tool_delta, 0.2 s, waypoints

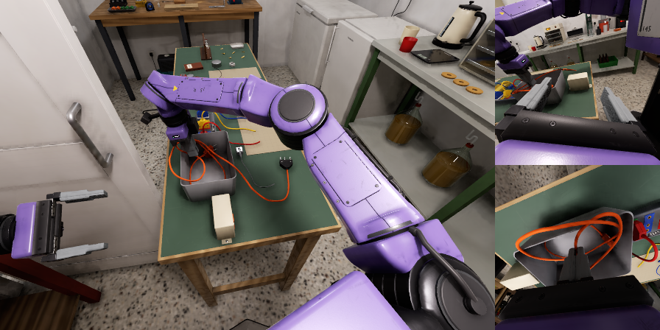R -169 473 482, 16 99 4, -4 -4 100, 4. L -299 401 212, 94 17 29, 20 40 -90, 94. Base. Camera 591, 0 74 67, 100 0 0

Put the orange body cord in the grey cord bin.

R478509546503496487497 L500500500 B500500500
